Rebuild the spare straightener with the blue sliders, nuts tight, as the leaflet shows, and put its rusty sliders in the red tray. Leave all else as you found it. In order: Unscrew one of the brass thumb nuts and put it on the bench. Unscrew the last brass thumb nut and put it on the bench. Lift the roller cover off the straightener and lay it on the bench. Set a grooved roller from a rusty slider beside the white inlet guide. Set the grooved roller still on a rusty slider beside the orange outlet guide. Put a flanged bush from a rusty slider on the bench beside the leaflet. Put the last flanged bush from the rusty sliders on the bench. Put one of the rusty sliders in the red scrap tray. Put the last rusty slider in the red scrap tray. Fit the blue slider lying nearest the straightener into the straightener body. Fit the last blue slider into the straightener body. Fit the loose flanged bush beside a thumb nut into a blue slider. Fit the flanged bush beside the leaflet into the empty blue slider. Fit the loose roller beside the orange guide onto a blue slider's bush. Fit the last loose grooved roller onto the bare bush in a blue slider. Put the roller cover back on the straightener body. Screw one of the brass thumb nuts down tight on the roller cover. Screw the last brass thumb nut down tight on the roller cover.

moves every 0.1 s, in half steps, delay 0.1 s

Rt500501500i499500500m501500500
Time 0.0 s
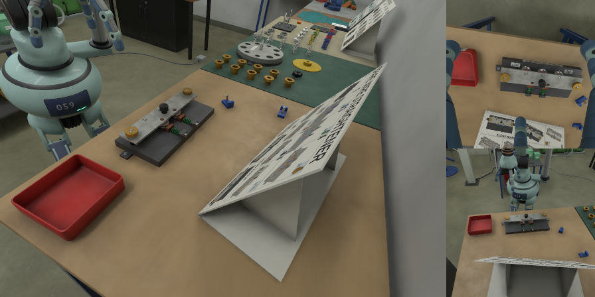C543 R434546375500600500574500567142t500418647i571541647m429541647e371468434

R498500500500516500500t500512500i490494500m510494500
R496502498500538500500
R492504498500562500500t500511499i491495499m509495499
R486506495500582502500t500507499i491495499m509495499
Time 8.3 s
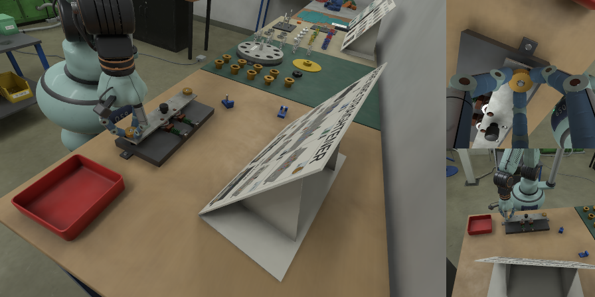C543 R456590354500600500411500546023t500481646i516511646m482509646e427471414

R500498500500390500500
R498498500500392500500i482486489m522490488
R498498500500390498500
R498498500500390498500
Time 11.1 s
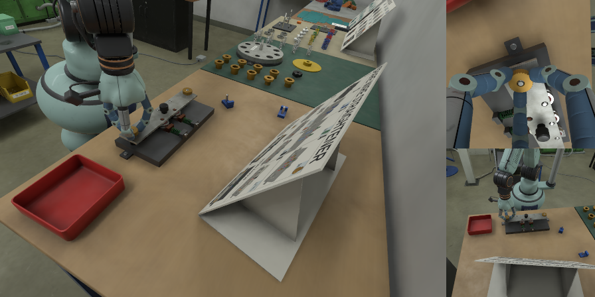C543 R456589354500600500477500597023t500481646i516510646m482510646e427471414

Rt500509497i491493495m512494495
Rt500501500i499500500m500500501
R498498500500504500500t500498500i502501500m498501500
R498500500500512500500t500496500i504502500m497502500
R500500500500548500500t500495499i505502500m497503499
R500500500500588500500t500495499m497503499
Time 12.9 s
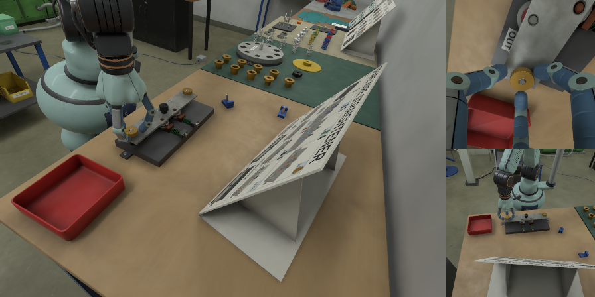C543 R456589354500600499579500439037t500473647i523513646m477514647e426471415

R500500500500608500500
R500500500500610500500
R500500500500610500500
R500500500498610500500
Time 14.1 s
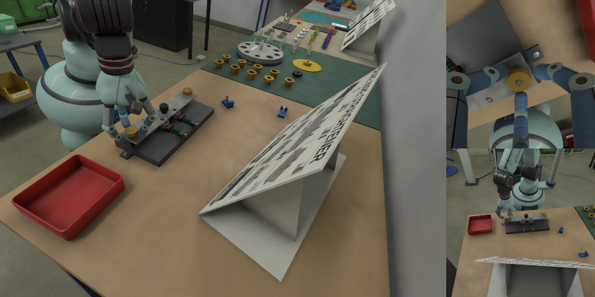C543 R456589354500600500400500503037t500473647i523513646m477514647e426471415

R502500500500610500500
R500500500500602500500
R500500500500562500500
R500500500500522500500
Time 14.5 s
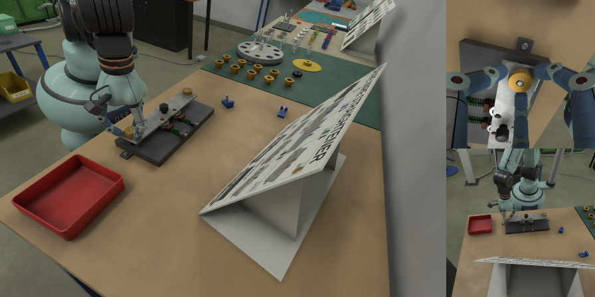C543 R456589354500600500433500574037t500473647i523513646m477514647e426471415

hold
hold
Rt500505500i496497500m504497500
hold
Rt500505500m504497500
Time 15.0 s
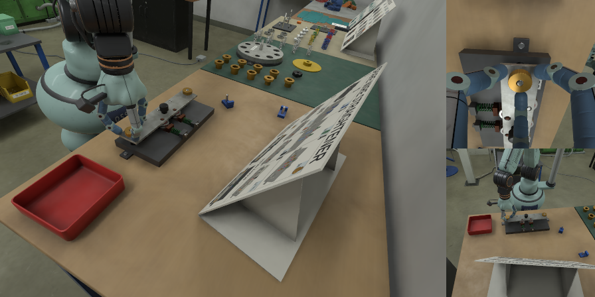C543 R456589354500600500440500580035t500474647i522513647m478513647e426471415

Rt500505500i496498500m505497500
Rt500501500i496498500m500499500
Ri496498500m500500499
Rt500504499i497498499m505497498
Rt500510496i491495495m512493494
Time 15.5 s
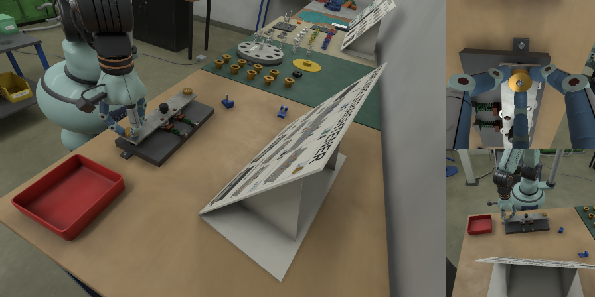C543 R456589354500600500440500580027t500478647i517510647m480512647e426471415

R500500500500492500500t500513495i488493493m516491493
R500500500500454500500
R500500500500414500500t500511495
R500498500500394500500t500512495m515491493
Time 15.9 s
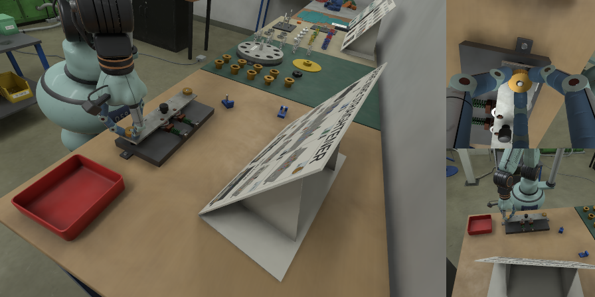C543 R456589354500600500423500564024t500480647i516510646m481511647e426471415

R500498500500388500500t500513494i487492493m517491492
R498500500500390500500t500515493i485490491m519490490
R498500500500390500500
R498498500502390500500
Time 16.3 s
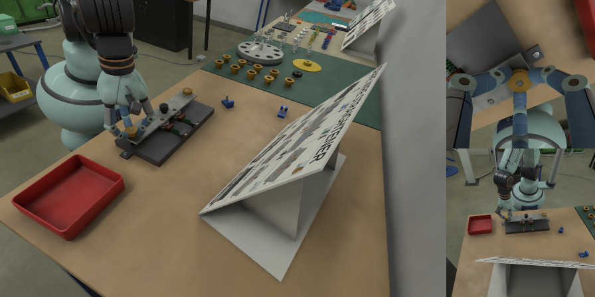C543 R456589354500600500401500485024t500480647i516510646m481510646e427471415

R498498500502390500500
R498500500500390500500
R496498500500390500500
R496498500500390500500
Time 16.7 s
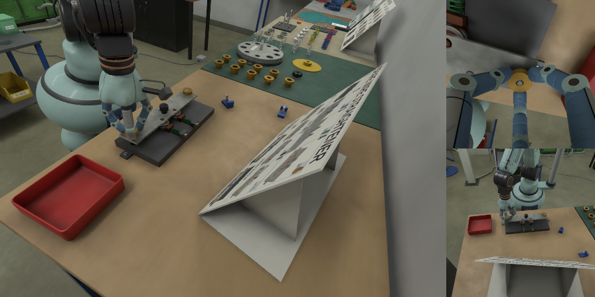C543 R457589354500600500445500416023t500480647i516509646m482509646e427471415

R496500500500390500500
R496498500502390500500
R498498500502390500500m517491492
R498498498500390500500
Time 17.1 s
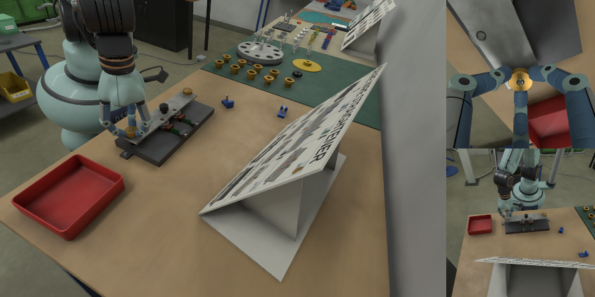C543 R456589354500600500525500403024t500480647i518509646m483510646e427471415

R498498498500392500500
R498498498500390500500i482490490m516490491
R498498498500388500500
R498498498500390500500
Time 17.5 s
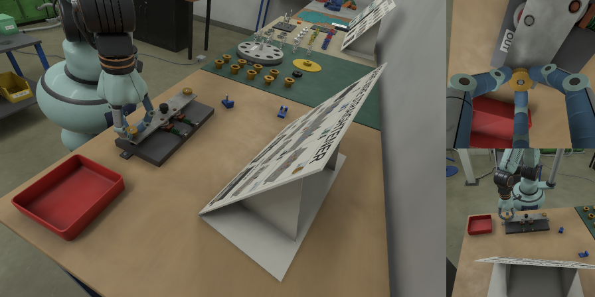C543 R456589354500600500589500454023t500480647i518509646m483510647e427471415

R498498498502390500500
R498498498502390500500
R498498498500390500500
R498498498500390500500
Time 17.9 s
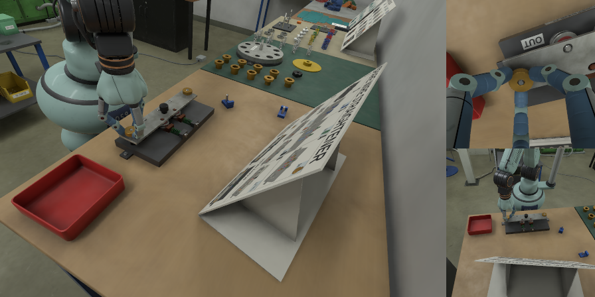C543 R456589354500600500594500535023t500481646i517510646m483511647e427471415

R498498498500390500500
R500498498500392500500
R500498498500390500500
R500498498502388500500
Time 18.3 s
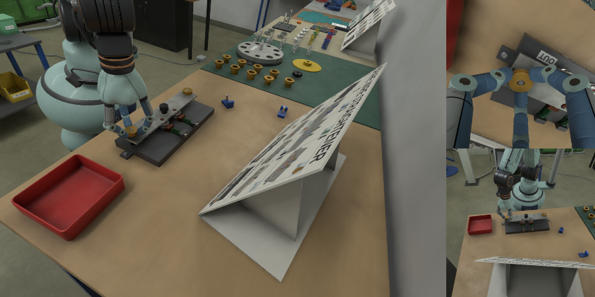C543 R456589354499600500537500593023t500481646i517510646m482511647e426471415

R500498498502398500500
R500498500500438500500
R498498500500478500500
Ri484488490m519490490
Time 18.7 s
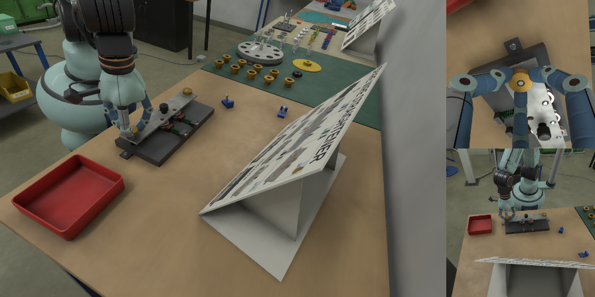C543 R456589354499600500478500598023t500481646i516510646m482510647e427471415

hold
Rt500511495i488491493m515492493
Rt500504498i496497498m505497498
R500500500500502500500t500499500i501501500m499500500
Rt500497500i503502500m497501500
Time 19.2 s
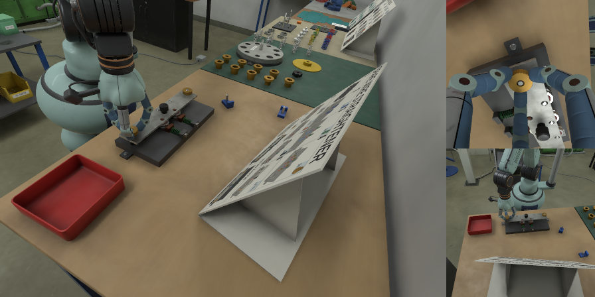C543 R456589354499600500478500598025t500480647i517511646m481511647e427471415

R500500500500510500500t500495500i504502500m496502500
R500500500498548500500t500494500i505502500m496503500
R500500500498588500500t500496500m498502499
R500500500500606500500
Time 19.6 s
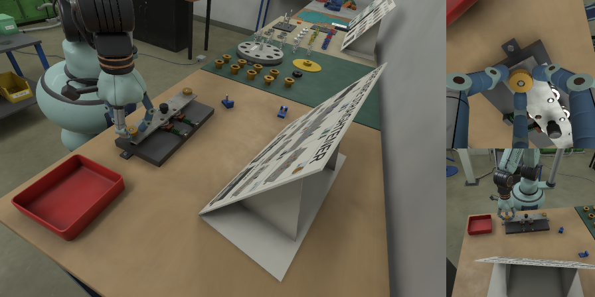C543 R456589354500600500504500600035t500474647i521513646m477513647e426471415

R500500500500610500500
R500500500500610500500
R500500500500608500500
R500500500500608502500
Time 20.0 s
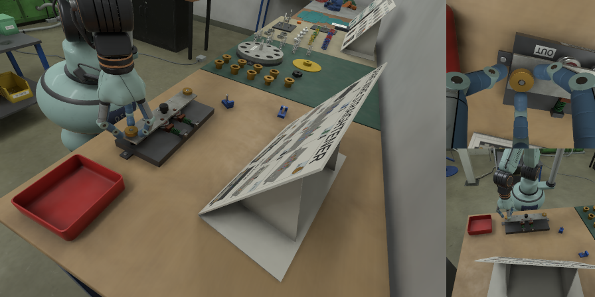C543 R456589354500600500576500565037t500473647i523513646m477514646e426471415

R500500500500610502500
R500500500500610500500
R500500500500610500500
R500500500498610500500
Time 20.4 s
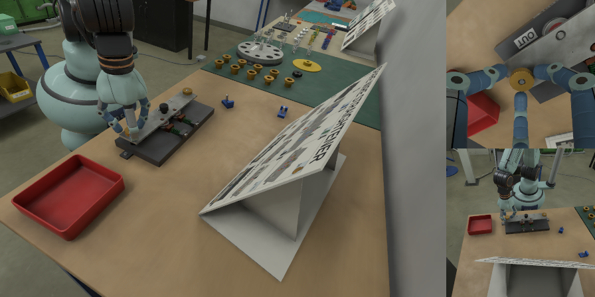C543 R456589354500600500599500487037t500473647i523513646m477514646e426471415

R500500500498610500500
R500500500500610500500
R500500500500610500500
R500500500500608500500
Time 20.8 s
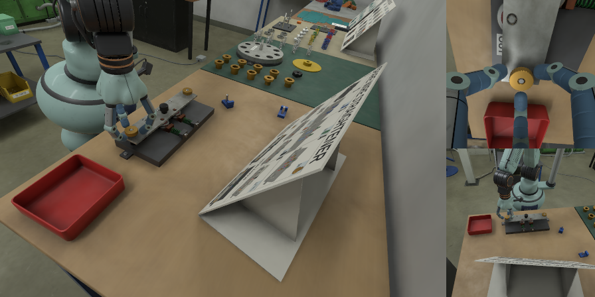C543 R456589354500600500557500418037t500473647i523513646m477514646e426471415

R500500500500610500500
R500500500500610500500
R500500500500608500500
R500500500498608500500
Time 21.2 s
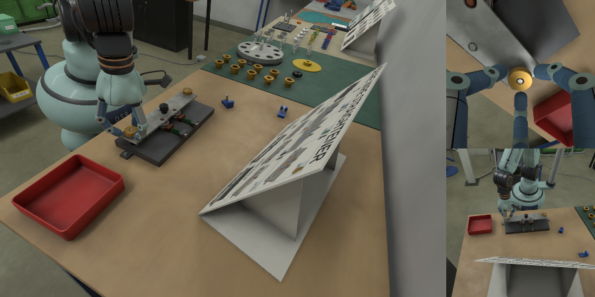C543 R456589354500600500477500403037t500473647i523513646m477514646e426471415

R500500500498610502500
R500500500500610500500
R500500500500610500500
R500500500500610500500
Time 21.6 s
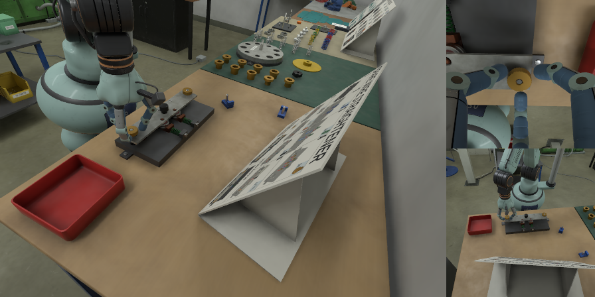C543 R456589354500600500412500452037t500473647i523513646m477514646e426471415

R500500500500610500500
R500500500500608502500
R500500500498610502500
R500500500498610500500
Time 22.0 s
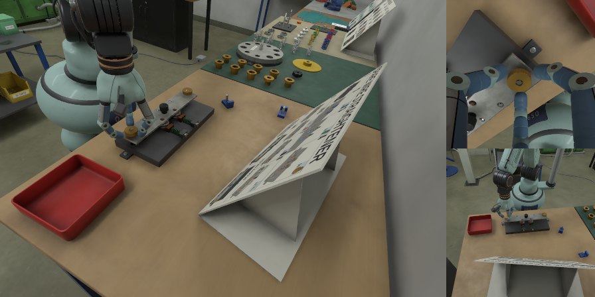C543 R456589354500600500405499533037t500473647i523513646m477514646e427471414

R500500500500602500500
R500500500500564500500
hold
hold
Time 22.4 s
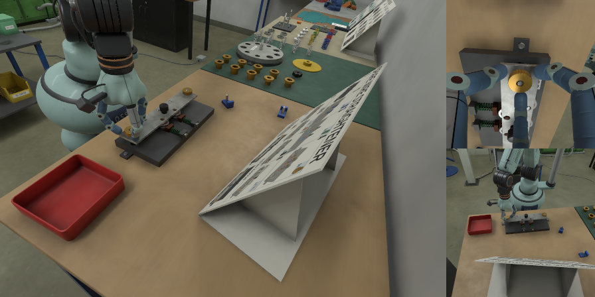C543 R456589354500600500440500580037t500473647i523513646m477514646e426471415

R500500500500500500500
hold
Rt500505500i496497500m503498500
hold
Rt500505500m503498500
Rt500505500i496498500m503498500
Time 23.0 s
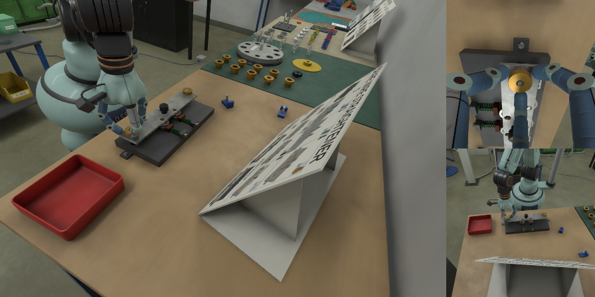C543 R456589354500600500440500580032t500477647i520512646m479513646e426471415

Rt500505500i496498500m504498500
Rt500500499i496498500m499500500
Rt500503499i497498499m503498499
Rt500509496i491495495m509494495
Rt500512495i488493493m514492494
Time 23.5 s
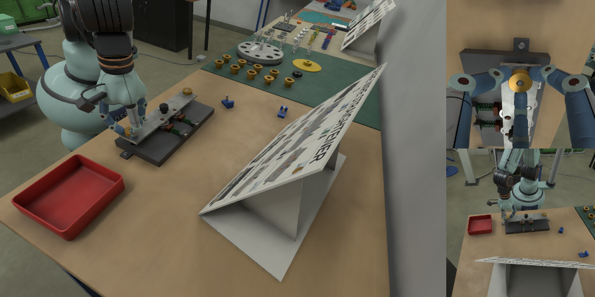C543 R456589354500600500440500580026t500480647i517510647m480512646e426471415

Rm513492494
R500498502500492500500
R500498502500454500500
R500498500500412500500t500512495i488494494
R500498500500392500500t500513494i487492493m514492493
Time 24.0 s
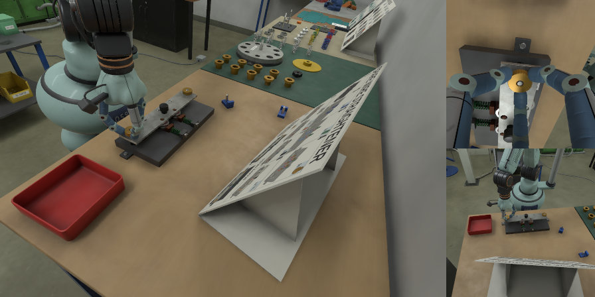C543 R456589354500600500429500570024t500480647i516509646m481511646e426471415

R500498502502390500500t500515494i486491492m517491492
R498498502502388500500t500515493i485490491m518491491
R498498502500390500500m517492491
R498498502500390500500i485490491
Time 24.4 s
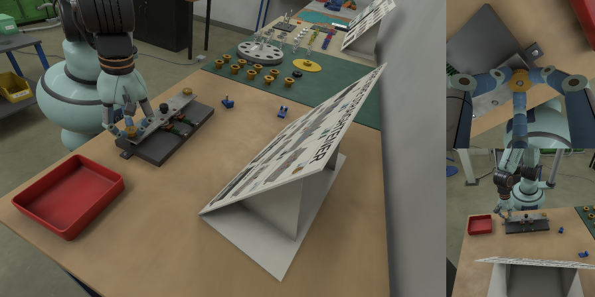C543 R456589354500600500400500496024t500480647i516510646m481510646e427471415

R498498502502390500500
R496498500502390500500
R496498500500390498500
R496498500500388498500
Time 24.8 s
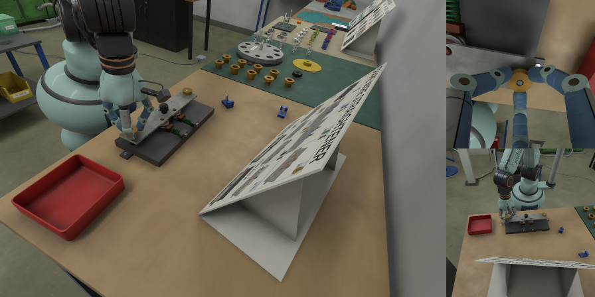C543 R457589354500600500436500423024t500480647i516509646m482510646e427471415

R496498500500390500500
R496498500500390502500i484490491m516493492
R496498498500390500500
R496498498502388500500
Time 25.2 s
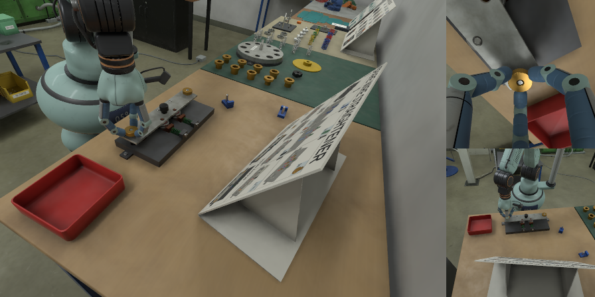C543 R457589354500600500514500401024t500480647i517509646m482510645e426471415

R496498498500388500500m514491493
R498498498500390500500
R498498498500390500500
R498498496500388500500
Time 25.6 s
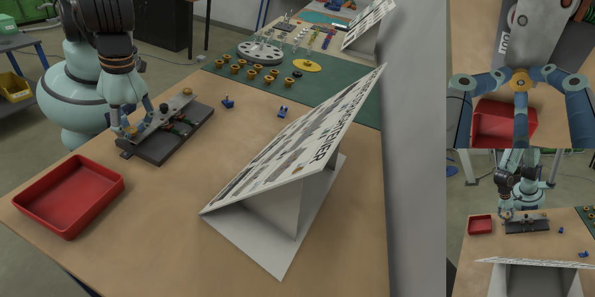C543 R456589354500600500583500444024t500481646i517509646m482511646e426471415

R498498496500390500500
R498498496500390500500
R498498496500390500500
R500498496500390500500
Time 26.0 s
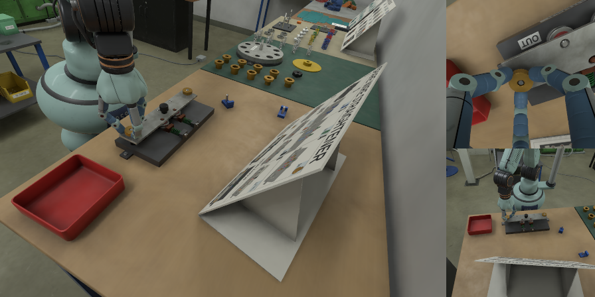C543 R456589354500600500597500525024t500481646i517510646m482511646e426471415

R500498498500388498500
R500498498500388498500i484488490m516490492
R500498498500390500500
R500498498500392500500
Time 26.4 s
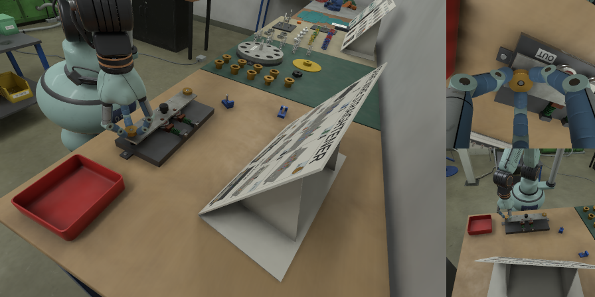C543 R456589354500600500546500589024t500481646i516510646m481511646e426471415

R500498500500398500500
R500498500500436500500
R500498500500478500500
hold
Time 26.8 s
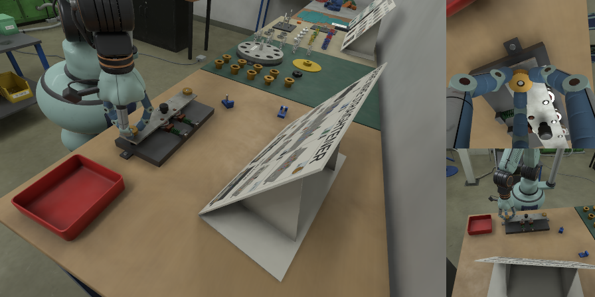C543 R456589354500600500479500598024t500481646i516510646m481510646e426471415

hold
Rt500511496i488491494m513493494
R500498500500502500500t500504498i496497498m505498498
Rt500499500i501501500m499500500
R500500500500510500500t500497500i503502500m497501500
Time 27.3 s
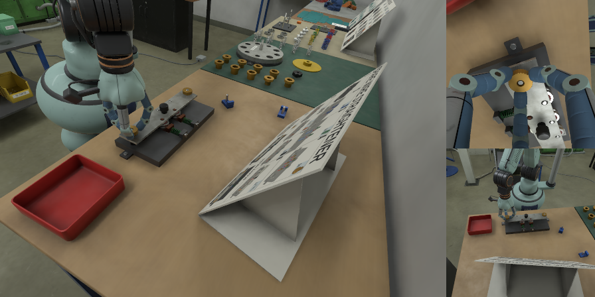C543 R456589354500600500479500598025t500480647i517510646m481511646e426471415

R500500500500548500500t500496500i504502500m496502500
R500500500500588500500
R500500500500606500500t500497500
R500500500500608502500t500498500i502501500m500501500
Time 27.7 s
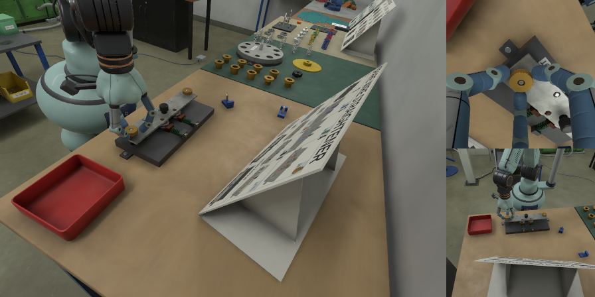C543 R456589354500600500524500597033t500476647i520512646m477513646e426471415

R500500500500610502500t500498500
R500500500498610500500i502501500
R500500500498608500500
R500500500500608500500
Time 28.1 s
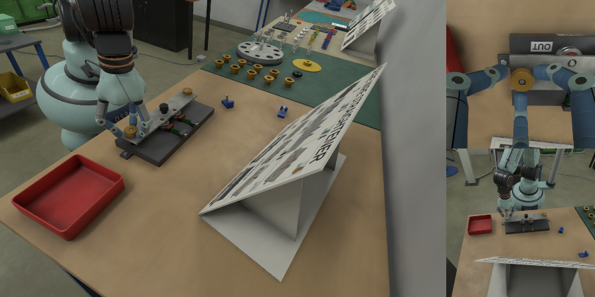C543 R456589354500600500588500547036t500474647i522513646m477514646e426471415

R500500500500608500500
R500500500500610500500
R500500500500610500500
R500500500500610500500
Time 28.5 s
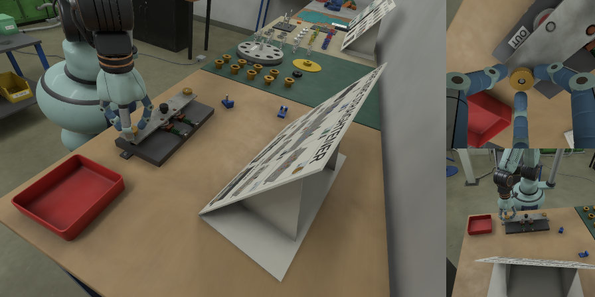C543 R456589354500600500594500466037t500474647i523514646m477514646e426471415

R500500500500610500500
R500500500500608500500
R500500500500610500500
R500500500500610500500
